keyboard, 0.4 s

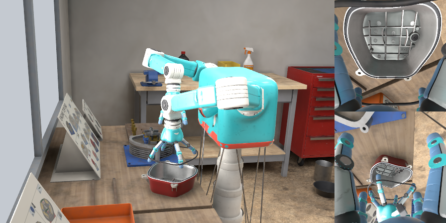R 36 443 1464, 1 97 -25, 71 -18 -68, 126, tips 0 -73 124, 73 0 123, 0 73 123, -72 0 123. L 32 531 1268, 1 100 0, 92 -1 39, 126, tips 0 96 107, 89 0 114, 0 -87 115, -87 0 114. Base. Camera 1469, 1 26 96, 100 -3 0

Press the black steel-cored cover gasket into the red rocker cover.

L> d1 f17 s2
